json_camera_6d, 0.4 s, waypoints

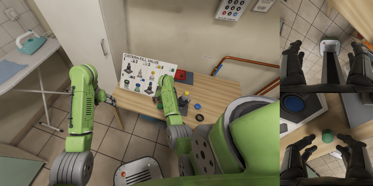R 154 78 893, 0 56 83, 71 58 -40, 56, tips 19 -36 147, 18 36 147, -18 36 147, -18 -36 147. L -207 77 646, 0 57 82, 96 -24 16, 126, tips 18 74 147, 18 -74 147, -18 -74 147, -18 74 147. Base. Camera 842, 0 -57 -82
{"right": {"position": [0.154, 0.078, 0.893], "rotation": [0.704, -0.589, 0.398, 0.711, 0.580, -0.399], "gripper": 0.056, "thumb": [0.019, -0.036, 0.147], "index": [0.018, 0.036, 0.147], "middle": [-0.018, 0.036, 0.147], "ring": [-0.018, -0.036, 0.147]}, "left": {"position": [-0.207, 0.077, 0.646], "rotation": [-0.289, -0.788, 0.543, 0.957, -0.237, 0.164], "gripper": 0.126, "thumb": [0.018, 0.074, 0.147], "index": [0.018, -0.074, 0.147], "middle": [-0.018, -0.074, 0.147], "ring": [-0.018, 0.074, 0.147]}, "base": [0.000, 0.000, 0.000]}

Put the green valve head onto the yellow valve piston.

{"right": {"position": [0.158, 0.090, 0.909], "rotation": [0.704, -0.589, 0.397, 0.710, 0.580, -0.399], "gripper": 0.032, "thumb": [0.019, -0.023, 0.147], "index": [0.018, 0.023, 0.147], "middle": [-0.018, 0.023, 0.147], "ring": [-0.018, -0.023, 0.147]}, "left": {"position": [-0.207, 0.077, 0.646], "rotation": [-0.289, -0.788, 0.544, 0.957, -0.237, 0.165], "gripper": 0.126, "thumb": [0.018, 0.074, 0.147], "index": [0.018, -0.074, 0.147], "middle": [-0.018, -0.074, 0.147], "ring": [-0.018, 0.074, 0.147]}, "base": [0.000, 0.000, 0.000]}
